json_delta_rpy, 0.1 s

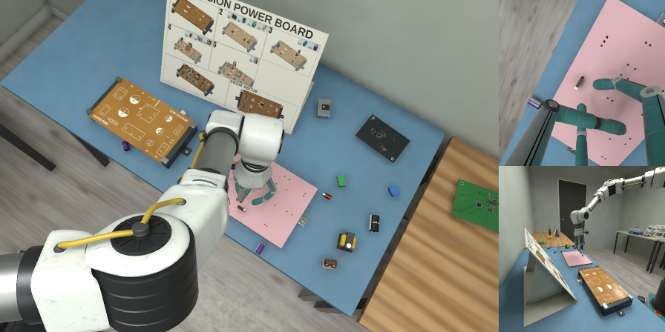R 267 -704 64, -15 10 -98, 81 -55 -18, 56, tips 0 53 154, 21 13 200, -21 12 200. Base. Camera 24 -688 983, 34 -3 -94, -1 -100 3

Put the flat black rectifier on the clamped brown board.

{"arm": {"position": {"x": -4.0, "y": 2.1, "z": -6.3}, "rotation": {"roll": -1.6, "pitch": -2.4, "yaw": 0.0}}}
